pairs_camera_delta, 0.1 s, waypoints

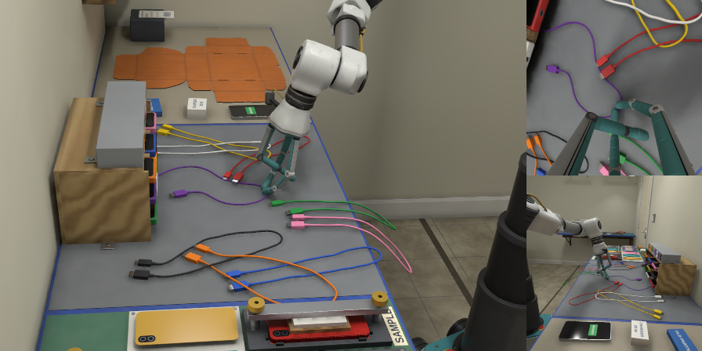R -1 25 1417, -35 83 45, 93 25 25, 35, tips 0 54 154, 7 5 199, -8 6 199. Base. Camera 1596, 5 -86 -50

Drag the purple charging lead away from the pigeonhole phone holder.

position x=+22 y=+0 z=+4 rotation rx=+0.5 ry=-1.4 rz=-1.1 grip=-2 thumb thumb_x=+0 thumb_y=+0 thumb_z=+0 index index_x=+2 index_y=-3 index_z=+1 middle middle_x=+2 middle_y=-5 middle_z=+2 | base forward=+0 left=-1 turn_left=+0.0
